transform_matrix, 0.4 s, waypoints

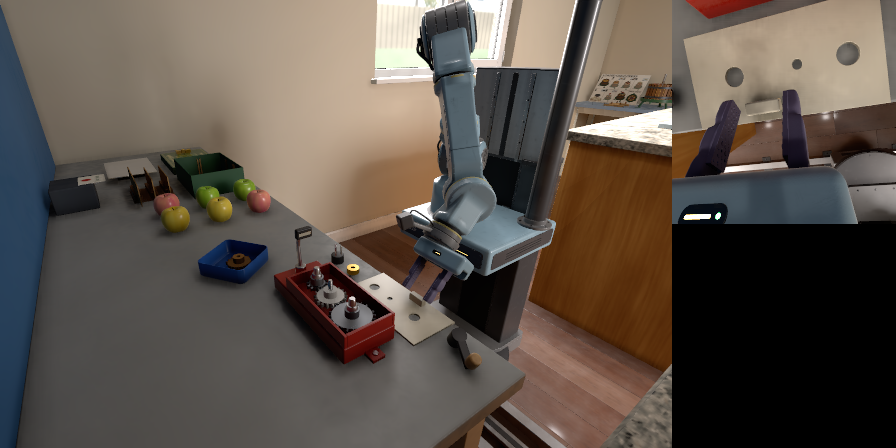R 509 267 832, 67 0 -74, 0 -100 -1, 41. Camera 934 658 1214, -50 -76 -42, -83 55 -1
matrix: 0.739 -0.003 0.673 0.509 -0.005 -1.000 0.002 0.267 0.673 -0.005 -0.739 0.832; gripper: 0.041

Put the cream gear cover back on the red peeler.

matrix: 0.738 -0.001 0.674 0.512 -0.005 -1.000 0.004 0.272 0.674 -0.006 -0.738 0.820
